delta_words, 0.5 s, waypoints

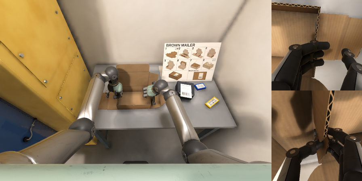R 97 753 513, -20 89 40, -98 -17 -11, 0, tips 0 6 135, 23 26 147, 0 18 145, -23 24 147. L -133 729 475, 1 100 1, -100 1 -3, 43, tips 0 69 145, 23 15 128, 0 8 133, -23 11 131. Base. Head 0 54. Camera 1643, 0 81 58, 100 0 0

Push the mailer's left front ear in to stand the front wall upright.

R left 1 down 5 tipnear 1t500508495i500499500m500480491r500500500 L left 2 down 10 near 2 tipaway 0 close 1t500500500i500498503m500500500r500489508 B500500500 E499500
